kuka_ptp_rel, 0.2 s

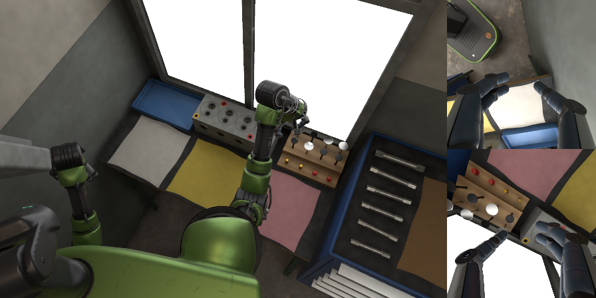R joints 19 26 109 -38 -111 -138, 531 -445 215, 0 1 -100, -11 99 1, 45, tips 0 -31 146, 12 31 147, -12 31 147. L joints 0 4 131 -25 -102 -153, 468 268 164, 0 0 -100, 76 64 0, 40, tips 0 29 146, 12 -28 147, -12 -28 147. Torso joints 598. Base. Camera -28 -263 1247, 44 4 -90, -6 -100 -7

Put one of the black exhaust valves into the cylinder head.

R: PTP_REL {A1 2.64, A2 -0.18, A3 -0.99, A4 -0.21, A5 1.07, A6 1.30}
R: GRIP(36.7)
R: SET_thumb({thumb_x 0.0, thumb_y 5.3, thumb_z 0.1})
R: SET_index({index_x 0.0, index_y -5.0, index_z 0.1})
R: SET_middle({middle_x 0.0, middle_y -5.0, middle_z 0.1})
L: GRIP(39.8)
